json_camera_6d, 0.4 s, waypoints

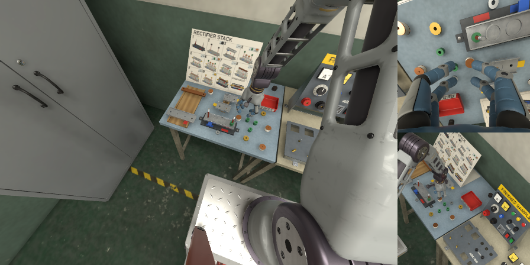R 247 -115 719, 0 48 88, -83 -49 27, 30, tips 18 -23 147, 18 23 147, -18 22 146, -18 -22 146. Camera 1502, 0 -48 -88
{"arm": {"position": [0.247, -0.115, 0.719], "rotation": [-0.554, 0.730, -0.401, -0.833, -0.486, 0.266], "gripper": 0.030, "thumb": [0.018, -0.023, 0.147], "index": [0.018, 0.023, 0.147], "middle": [-0.018, 0.022, 0.146], "ring": [-0.018, -0.022, 0.146]}}

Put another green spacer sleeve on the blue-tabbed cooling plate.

{"arm": {"position": [0.301, -0.106, 0.771], "rotation": [-0.661, 0.659, -0.358, -0.750, -0.582, 0.314], "gripper": 0.030, "thumb": [0.018, -0.023, 0.146], "index": [0.018, 0.023, 0.146], "middle": [-0.018, 0.022, 0.146], "ring": [-0.018, -0.022, 0.147]}}
